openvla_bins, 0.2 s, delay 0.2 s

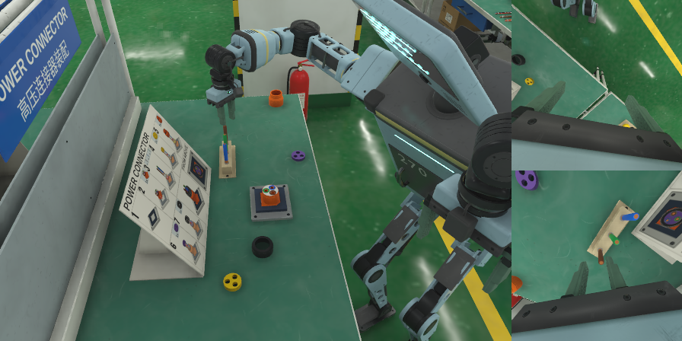R -93 -171 1339, 5 76 65, -65 52 -55, 33. L 307 131 628, 3 75 66, 54 54 -64, 110. Base. Camera 898, -3 -75 -66

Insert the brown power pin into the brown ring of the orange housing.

128 128 128 128 128 128 76 128 128 128 128 128 128 255 128 128 128
